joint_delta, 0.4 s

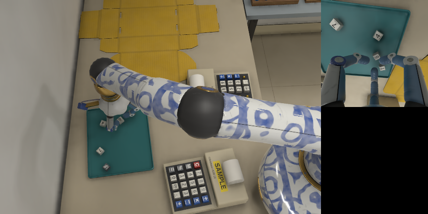R joints 1 72 -44 65 51 61 61, 606 -228 39, 0 1 -100, -33 -94 -1, 25, tips 0 -21 133, 18 10 133, -18 10 133. Torso joints 593. Base. Camera 454 247 974, 2 -48 -88, -100 4 -4

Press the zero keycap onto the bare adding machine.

R508521507488505484504501t500500500i500499500m500501500 B500500500
